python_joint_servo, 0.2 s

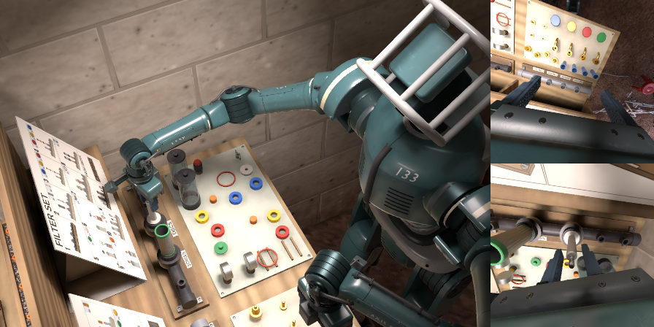R joints 54 45 -46 61 -120 92 -9, 547 -421 166, 1 0 -100, 27 -96 0, 34. L joints 113 50 -94 111 109 -97 62, 406 199 413, 0 0 -100, 0 100 0, 110. Torso joints 488. Base. Camera 721 586 1530, -27 -57 -78, -88 48 -5
right.servo_j([0.947, 0.777, -0.795, 1.072, -2.096, 1.609, -0.165])
right.gripper.move(0.034)
left.servo_j([1.967, 0.865, -1.636, 1.934, 1.896, -1.700, 1.082])
left.gripper.move(0.110)
torso.move(0.488)
base.move(0.000, 0.000, 0.000)

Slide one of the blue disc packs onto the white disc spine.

right.servo_j([0.955, 0.783, -0.793, 1.083, -2.092, 1.624, -0.160])
